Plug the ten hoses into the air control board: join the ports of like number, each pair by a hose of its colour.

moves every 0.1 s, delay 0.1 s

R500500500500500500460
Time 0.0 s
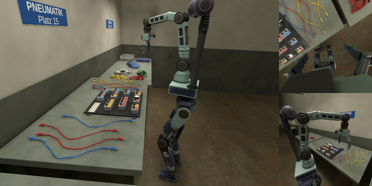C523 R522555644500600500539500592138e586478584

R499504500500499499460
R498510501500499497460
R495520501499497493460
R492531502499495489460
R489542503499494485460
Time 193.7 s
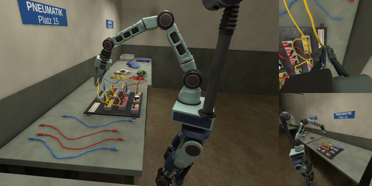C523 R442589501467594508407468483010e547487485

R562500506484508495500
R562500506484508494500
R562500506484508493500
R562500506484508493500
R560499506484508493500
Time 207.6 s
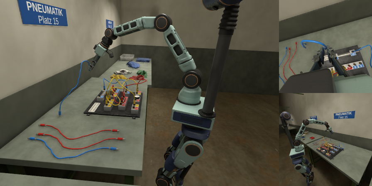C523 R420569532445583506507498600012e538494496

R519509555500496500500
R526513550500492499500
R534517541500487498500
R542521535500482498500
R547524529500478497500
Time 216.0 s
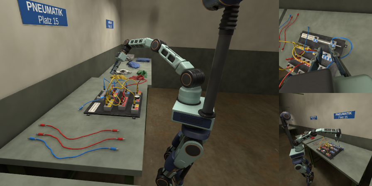C523 R448589576454581463456515589028e540528537

R477500460488524491500
R476502460488524491500
R476503460487524491500
R477503460487524492500
R477502460487524492500
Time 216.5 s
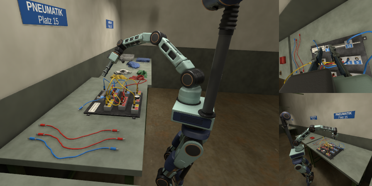C523 R433589552451580466508543590028e535514523

R477502459487524492500
R476503459487524492500
R476503459486524492500
R476502459486524492500
R476504460486524492500
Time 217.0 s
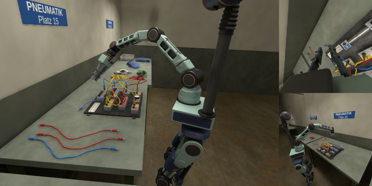C523 R419591530448579469551559563028e529509511

R476505460486525493500
R478511463486525493500
R481517467486523493500
R483526470485524493500
R485532474485524494500
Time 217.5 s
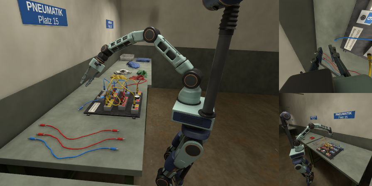C523 R407597510445578472578561515028e521511499

R486535474485523494500
R486537475485523494500
R487535478487520495500
R490532481489516496500
R496526487492511497500
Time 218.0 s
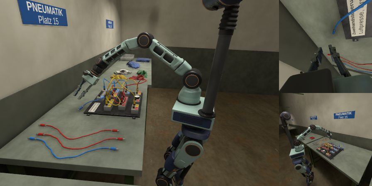C523 R399615498442577474581550469028e513518495

R503521494496507498500
R511514504498503500500
R517510511
R519507514
R517505511
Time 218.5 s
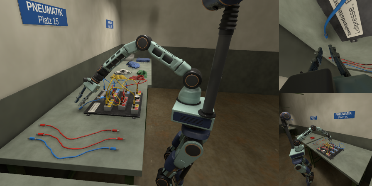C523 R402625497441576474577545456028e513521497

R512503509
R507502506
hold
R501501500
hold
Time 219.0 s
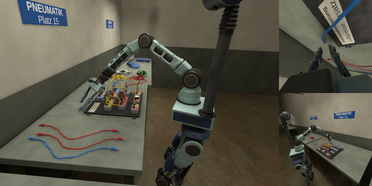C523 R408627501441576474578545456028e516519502

hold
R497503499
R493506497
R490511496
R489514496499501500500
R491514501
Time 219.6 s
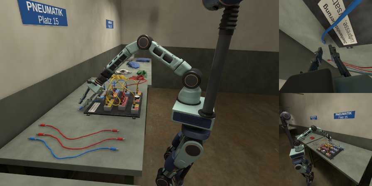C523 R405630500441576474578545456028e514522501

R495511505
R498507505
R499505504
hold
hold
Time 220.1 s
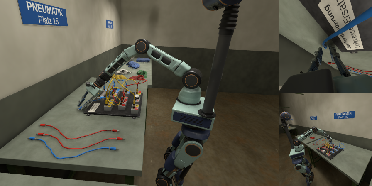C523 R403635501441576474577545455028e511528503

hold
R500500500500500500472
hold
hold
hold
hold
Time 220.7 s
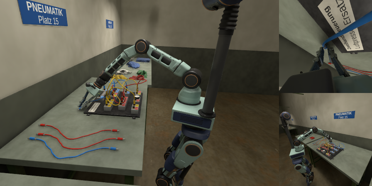C523 R403635501441576474577545455013e511528503

hold
hold
hold
hold
hold
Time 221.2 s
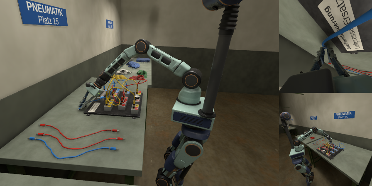C523 R403635501441576474577545455012e511528503

R497495498
R493488496
R486481491501500500500
R481475487502499500500
R484468490504498500500
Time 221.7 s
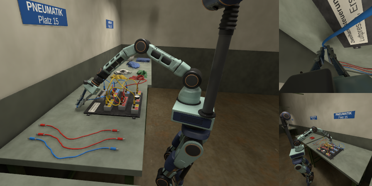C523 R398629499441576474577545456012e510527499

R493462497506498500500
R506454507509497499500
R517451515512495497500
R524450520513494497500
R528452523513494497500
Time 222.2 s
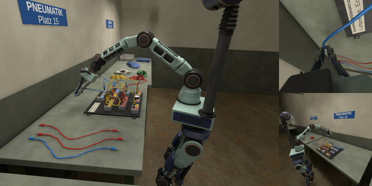C523 R402603502445582484582550471012e516511486

R533461527514494496500
R537471530514494495500
R542484534514493495500
R547493539513493495500
R549498541513493494500
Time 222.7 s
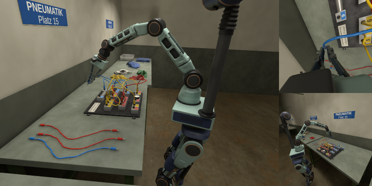C523 R421589516451587499587549492012e528499483

R549500541513493494500
R549501540514493494500
R549500540513493493500
R550500541513493493500
R550500542513493493500
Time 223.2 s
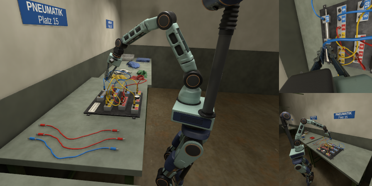C523 R448589538460590515591538514012e541489484

R548499540513493493500
R547499539512493492500
R543503535512494492500
R538509531512494492500
R526522521512494492500
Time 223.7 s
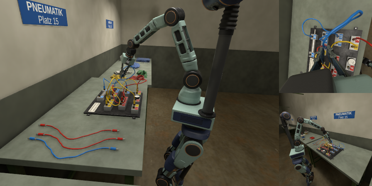C523 R476590560470590533592518535012e552484484

R516534513511494492500
R506542505509495493500
R501541500507496495500
R500532499
R501522500502499499500
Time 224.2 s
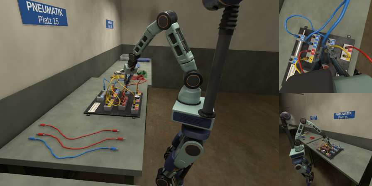C523 R480609563477587543590502544012e542489484

R500513500
R500507500
R500503499
hold
R500500500
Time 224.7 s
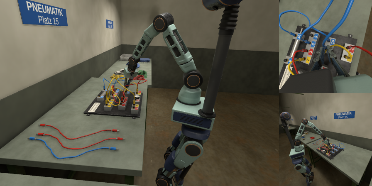C523 R480614563477587544590502544012e537492484

hold
R500500500
R499504499
R499507498501500501500
R499508498
R500508499
R500507500
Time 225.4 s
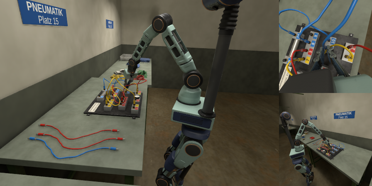C523 R480617562476586545590502544012e535493484

R500507500
R500506500
R500505500
R500505500499500500500
R500505501
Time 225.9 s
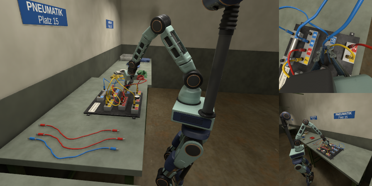C523 R480620562476586545590502544012e533495485

R500505501
hold
hold
hold
R500509500499500499500
R500515501
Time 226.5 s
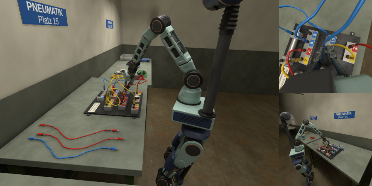C523 R480620562476586544590502544012e533495486

R500518501
R500521501498500498500
R500519501
R500520501
R500521501
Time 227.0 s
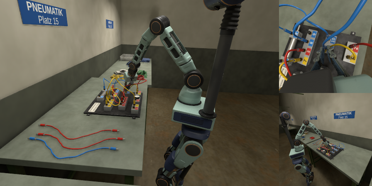C523 R480622562475586545590503544012e531496486

R500520501
R500512500497500498500
R500505500498500498500
R500501500499500499500
R500498500
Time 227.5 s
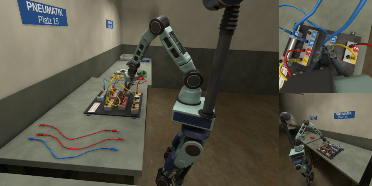C523 R480622562476586545590502544012e532496485

hold
R500497500
hold
hold
R500498500500500500516
hold
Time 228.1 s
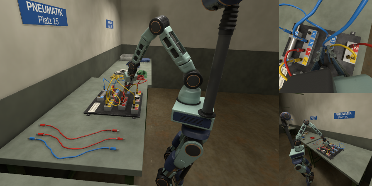C523 R480622562476586545590502544012e532496485

hold
hold
R501501500
hold
hold
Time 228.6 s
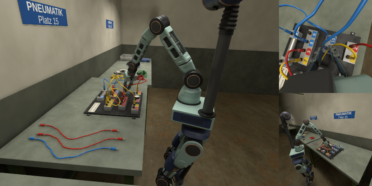C523 R480621562476586545590502544028e532495485

hold
hold
R500498499497500499500
R501493498494500496500
R502485496489500493500
R504479493484500491500e517493520
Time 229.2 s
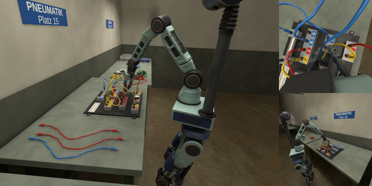C523 R481618561481591537590501544028e536493489

R505468492483500491500
R505459489484499492500
R505452489489499493500
R504448489495498495500
R502452484498496494500
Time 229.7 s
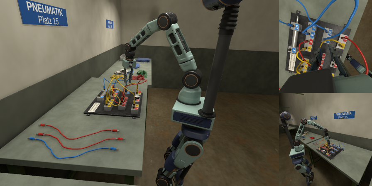C523 R483598557493599515590500545028e544490493

R500461477498494493500
R497477465498492491500
R496491453498491490500
R496500444497491490500
R496504440497491490500
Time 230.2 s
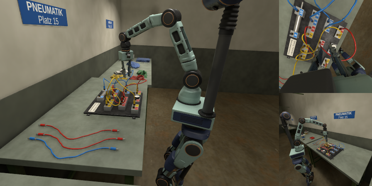C523 R482584535507599510581488558028e547486484

R497506438496490490500
R496507438496490490500
R496507438495490490500
R496506438495491490500
R496506439495491490500
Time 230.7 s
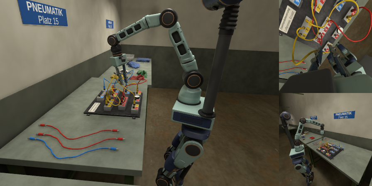C523 R479587501524597506565479573028e541488476

R496507438494491490500
R496507438494491491500
R497507440494491491500
R497509441493492491500
R496513442493492491500
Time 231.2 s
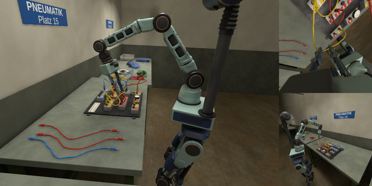C523 R476591467540592501548478585028e530496468

R496519442493491491500
R497524443493491491500
R497526445492492492500
R497528445492493492500
R497529446492493492500
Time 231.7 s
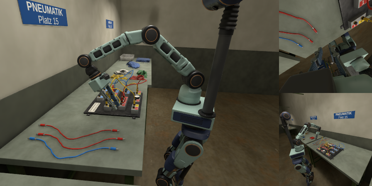C523 R474602439554584498531483593028e517509460

R497529447491493492500
R497529446491493492500
R497530449491493493500
R498530457492494494500
R498528467494496495500
